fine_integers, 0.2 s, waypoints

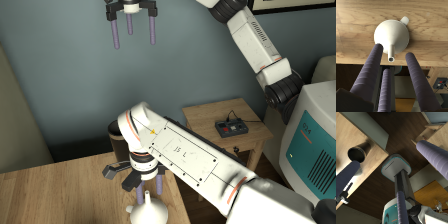R 543 -460 394, 0 0 -100, 0 -100 0, 116. L 592 -66 129, 0 0 -100, 26 -97 0, 50. Camera 639 335 740, -20 -75 -64, -97 26 0
54267,-45959,39419,-31398,3,21,11600,59162,-6618,12922,-31126,-4132,-38,4962

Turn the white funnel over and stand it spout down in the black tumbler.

54297,-46051,39359,-31403,1,11,11600,59187,-6479,9289,-31099,-4142,-52,4962
